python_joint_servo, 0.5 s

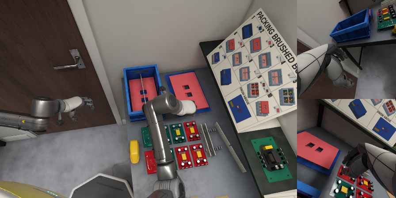R joints 17 23 -19 101 -14 -102 85, 605 -380 936, 12 -3 -99, 39 -92 7, 12, tips 16 36 134, 26 65 135, 7 65 135, -11 44 71. L joints 33 53 -76 127 11 -58 66, 478 123 900, -3 -6 -100, -88 47 0, 81, tips 11 -3 134, 25 -99 135, 7 -100 135, -12 -100 131. Torso joints 854. Base. Camera 187 -297 1766, 47 12 -88, 25 -97 0
right.servo_j([0.302, 0.402, -0.331, 1.768, -0.242, -1.786, 1.486])
right.gripper.move(0.012)
right.move_thumb(0.016, 0.036, 0.134)
right.move_index(0.026, 0.065, 0.135)
right.move_middle(0.007, 0.065, 0.135)
right.move_ring(-0.011, 0.044, 0.071)
left.servo_j([0.573, 0.932, -1.319, 2.214, 0.196, -1.015, 1.154])
left.gripper.move(0.081)
left.move_thumb(0.011, -0.003, 0.134)
left.move_index(0.025, -0.099, 0.135)
left.move_middle(0.007, -0.100, 0.135)
left.move_ring(-0.012, -0.100, 0.131)
torso.move(0.854)
base.move(0.000, 0.000, 0.000)

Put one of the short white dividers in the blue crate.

right.servo_j([0.174, 0.533, -0.243, 1.692, -0.153, -1.600, 1.432])
right.gripper.move(0.013)
right.move_thumb(0.017, 0.036, 0.134)
right.move_ring(-0.011, 0.044, 0.070)
left.servo_j([0.574, 0.932, -1.319, 2.215, 0.197, -1.016, 1.154])
left.move_thumb(0.010, -0.002, 0.134)
